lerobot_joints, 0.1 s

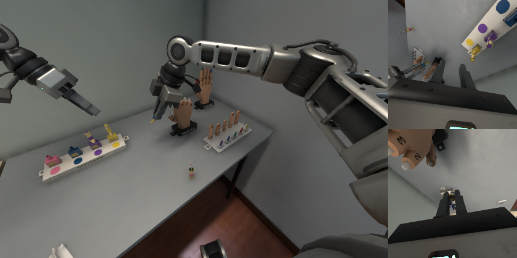R joints 99 26 -90 86 105 -68 -43, 509 -6 153, 13 43 -89, -96 -16 -21, 13. L joints 96 42 -82 71 117 -90 -14, 531 183 184, -3 -49 -87, 72 59 -36, 34. Torso joints 298. Base. Head -16 41. Camera 121 -23 400, 73 -21 -65, -27 -96 0
{"right_j1.pos": 99.2, "right_j2.pos": 26.1, "right_j3.pos": -90.5, "right_j4.pos": 86.0, "right_j5.pos": 104.6, "right_j6.pos": -68.0, "right_j7.pos": -42.8, "right_grip.pos": 12, "left_j1.pos": 96.4, "left_j2.pos": 41.6, "left_j3.pos": -82.1, "left_j4.pos": 70.6, "left_j5.pos": 116.6, "left_j6.pos": -89.6, "left_j7.pos": -14.5, "left_grip.pos": 31, "t1.pos": 298.2, "forward.pos": 0.0, "left.pos": 0.0, "turn_left.pos": 0.0, "pan.pos": -15.9, "tilt.pos": 40.6}

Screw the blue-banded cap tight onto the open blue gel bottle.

{"right_j1.pos": 93.2, "right_j2.pos": 35.3, "right_j3.pos": -83.3, "right_j4.pos": 93.3, "right_j5.pos": 107.8, "right_j6.pos": -57.3, "right_j7.pos": -53.9, "right_grip.pos": 0, "left_j1.pos": 94.6, "left_j2.pos": 43.6, "left_j3.pos": -81.1, "left_j4.pos": 73.0, "left_j5.pos": 123.2, "left_j6.pos": -84.7, "left_j7.pos": 10.6, "left_grip.pos": 31, "t1.pos": 301.1, "forward.pos": 0.0, "left.pos": 0.0, "turn_left.pos": 0.0, "pan.pos": -15.8, "tilt.pos": 40.6}
